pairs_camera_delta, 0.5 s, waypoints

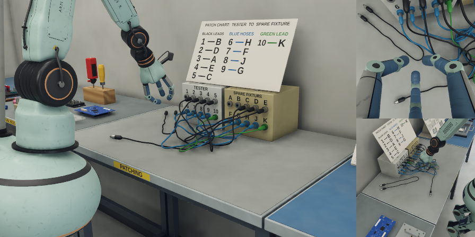R -54 -77 1342, 32 71 62, 16 61 -78, 27, tips 0 -22 147, 19 11 147, -19 11 147. Base. Camera 415, -4 -96 -26

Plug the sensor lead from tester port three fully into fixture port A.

position x=-45 y=+28 z=-24 rotation rx=-6.4 ry=-36.3 rz=+3.4 grip=-1 thumb thumb_x=+0 thumb_y=+0 thumb_z=+0 index index_x=+1 index_y=+0 index_z=+0 middle middle_x=+0 middle_y=+0 middle_z=+0 | base forward=+0 left=+0 turn_left=+0.0
